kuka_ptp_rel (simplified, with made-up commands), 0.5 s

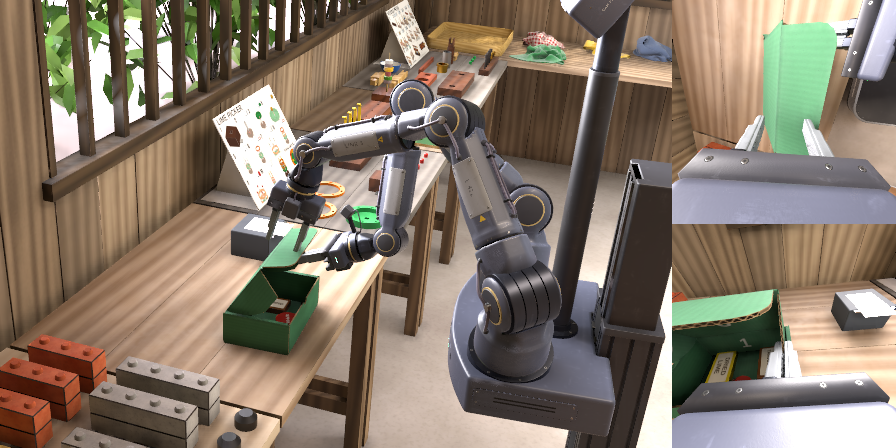R joints -7 54 -6 125 14 -68 -16, 547 -173 126, 92 -7 -39, -8 -100 -2, 2. L joints -57 59 -46 74 18 54 -76, 561 -48 231, 26 -1 -97, -96 6 -26, 55. Torso joints 524. Base. Camera 147 1523 1030, 17 -89 -42, -98 -21 6

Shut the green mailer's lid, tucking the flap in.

R: GRIP(0.3)
L: PTP_REL {A1 5.35, A2 6.11, A3 1.94, A4 -5.64, A5 2.73, A6 1.77, A7 -1.71}
L: GRIP(55.7)
